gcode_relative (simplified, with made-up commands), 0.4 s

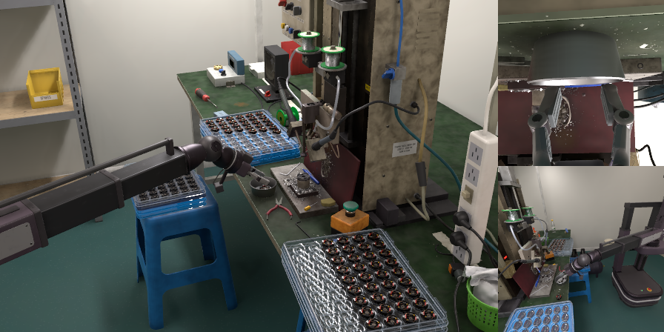R 423 -911 44, -1 -78 -62, 100 -1 0, 36. Camera -968 -486 837, 86 -24 -46, -28 -96 -4

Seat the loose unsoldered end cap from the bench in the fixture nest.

G91 G1 X47.1 Y4.8 Z14.8 A-5.4 B0.0 C2.6 S38.9
